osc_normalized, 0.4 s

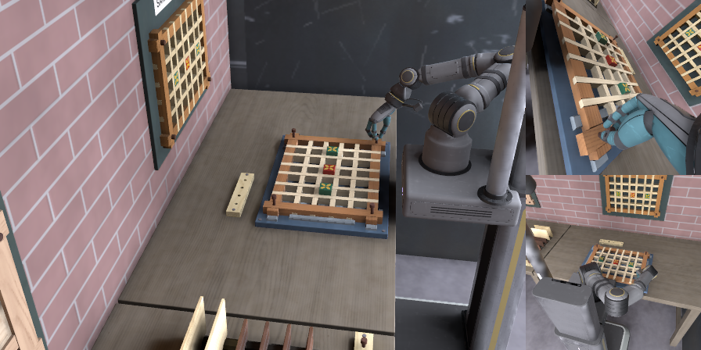R 254 -237 54, 3 -5 -100, 87 50 0, 6, tips 13 29 104, 18 45 105, 3 50 105. Base. Camera 284 1618 1072, 16 -83 -54, -98 -18 -2

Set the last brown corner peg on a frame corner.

[0.000, 0.000, 0.000, 0.000, 0.000, 0.000, 0.75, 0.003, -0.044, 0.008, 0.002, 0.014, 0.004, -0.006, 0.039, 0.011, 0.000, 0.000, 0.000]
